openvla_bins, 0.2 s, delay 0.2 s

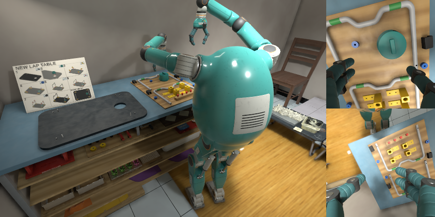R 236 -442 1161, 1 84 54, -97 14 -20, 59, tips 0 -39 145, 12 37 146, -12 37 146. L -10 -331 1420, 0 85 53, 94 -18 28, 103, tips 0 61 145, 12 -59 146, -12 -59 146. Base. Camera 1466, -1 -84 -54

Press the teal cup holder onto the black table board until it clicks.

128 128 128 128 128 128 141 128 128 128 128 128 128 128 128 128 131 131 137 128 128 128 210 128 128 128 128 128 128 128 128 128 128 128 128
